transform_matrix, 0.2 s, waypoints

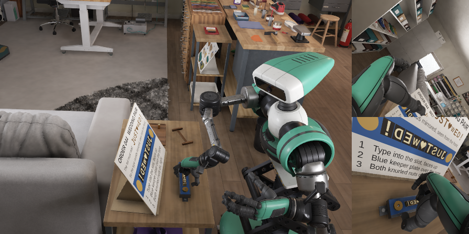R 498 102 67, 10 0 -99, 77 -64 8, 39, tips 14 10 115, 15 84 116, 7 44 74, -10 40 66, -21 39 59. L 401 446 377, 65 -75 11, -76 -65 1, 96, tips 15 12 123, 21 -106 124, 4 -106 125, -13 -107 122, -28 -104 102. Base. Camera 678 1100 1029, -10 -84 -54, -99 9 6
right matrix: 0.633 0.767 0.102 0.498 0.772 -0.636 -0.001 0.102 0.064 0.080 -0.995 0.067; gripper: 0.039; thumb: 0.014 0.010 0.115; index: 0.015 0.084 0.116; middle: 0.007 0.044 0.074; ring: -0.010 0.040 0.066; little: -0.021 0.039 0.059
left matrix: -0.063 -0.758 0.649 0.401 0.093 -0.652 -0.752 0.446 0.994 0.013 0.112 0.377; gripper: 0.096; thumb: 0.015 0.012 0.123; index: 0.021 -0.106 0.124; middle: 0.004 -0.106 0.125; ring: -0.013 -0.107 0.122; little: -0.028 -0.104 0.102
base: 0.000 0.000 0.000

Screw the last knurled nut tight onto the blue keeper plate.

right matrix: 0.297 0.920 0.257 0.505 0.945 -0.321 0.058 0.081 0.135 0.226 -0.965 0.102; thumb: 0.014 0.009 0.116; ring: -0.010 0.041 0.066
left matrix: -0.062 -0.756 0.652 0.401 0.091 -0.655 -0.750 0.445 0.994 0.012 0.109 0.377
base: 0.000 0.000 -0.001
